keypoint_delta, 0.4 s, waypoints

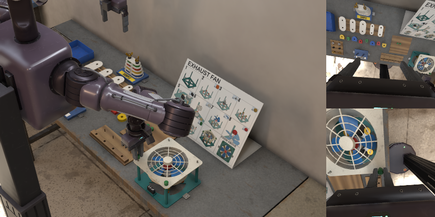R -107 1304 1248, 0 100 0, -74 0 -68, 15. L -202 985 1672, 0 100 0, 73 0 -68, 110. Base. Camera 1452, -1 65 76, 100 1 0

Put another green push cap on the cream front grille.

R499501502488499490510499510 L500500500499499500499500500 B500500500
